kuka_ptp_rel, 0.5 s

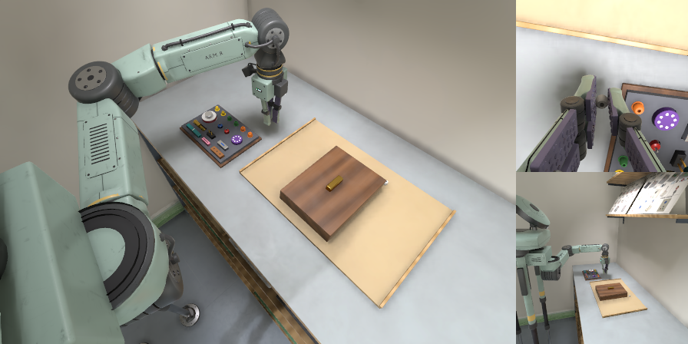R joints -80 100 82 98 -101 -96 57, 673 258 79, 1 0 -100, -97 -24 -1, 11. Torso joints 593. Base. Camera 330 -181 587, 32 48 -81, 81 -59 -3

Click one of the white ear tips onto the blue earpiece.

PTP_REL {A1 -14.50, A2 -1.07, A3 -0.66, A4 3.23, A5 0.71, A6 -0.40, A7 11.37}
GRIP(0.0)
SET_torso({t1 1.1})
